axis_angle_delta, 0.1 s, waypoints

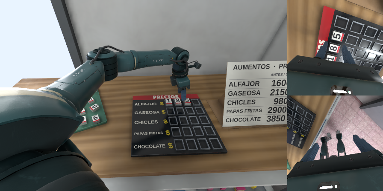R 397 -129 273, 0 0 -100, 0 -100 0, 110. L 620 249 69, 17 -16 -97, -70 -71 0, 46. Base. Head 40 40. Camera 95 54 507, 59 49 -64, 64 -77 0

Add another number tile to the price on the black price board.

right position: 0.0 0.0 0.0; rotation: -0.84 -0.54 -0.09 0.1
left position: -6.6 9.3 1.2; rotation: -0.16 -0.18 0.97 8.3; gripper: 5.2
base: 0.0 0.0 0.1
head: -0.4 0.0
